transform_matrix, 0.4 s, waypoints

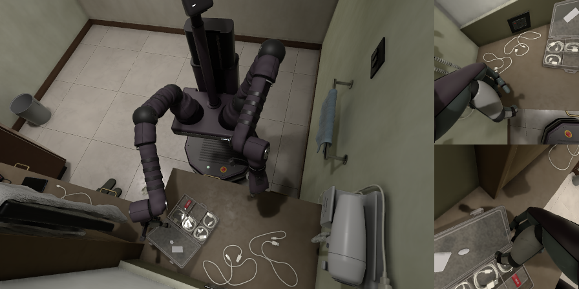R 715 -77 73, 1 50 -87, 10 -86 -49, 24, tips 15 14 140, 15 70 140, 6 35 80, -9 32 70, -22 32 63. L 481 287 195, -20 -18 -96, -90 -36 25, 18, tips 15 -18 140, 15 -66 140, 7 -35 80, -9 -32 70, -22 -32 62. Camera 743 311 1176, -39 -18 -90, -20 97 -11
right matrix: 0.995 0.099 0.014 0.715 0.079 -0.864 0.497 -0.077 0.062 -0.493 -0.868 0.073; gripper: 0.024; thumb: 0.015 0.014 0.140; index: 0.015 0.070 0.140; middle: 0.006 0.035 0.080; ring: -0.009 0.032 0.070; little: -0.022 0.032 0.063
left matrix: 0.387 -0.901 -0.197 0.481 -0.917 -0.355 -0.179 0.287 0.091 0.250 -0.964 0.195; gripper: 0.018; thumb: 0.015 -0.018 0.140; index: 0.015 -0.066 0.140; middle: 0.007 -0.035 0.080; ring: -0.009 -0.032 0.070; little: -0.022 -0.032 0.062

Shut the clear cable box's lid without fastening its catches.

right matrix: 0.941 0.319 -0.111 0.733 0.337 -0.873 0.353 -0.087 0.016 -0.369 -0.929 0.124; index: 0.015 0.070 0.141; little: -0.022 0.032 0.062
left matrix: 0.387 -0.900 -0.199 0.481 -0.918 -0.355 -0.176 0.287 0.087 0.251 -0.964 0.195; gripper: 0.017; index: 0.015 -0.066 0.141; little: -0.023 -0.032 0.063
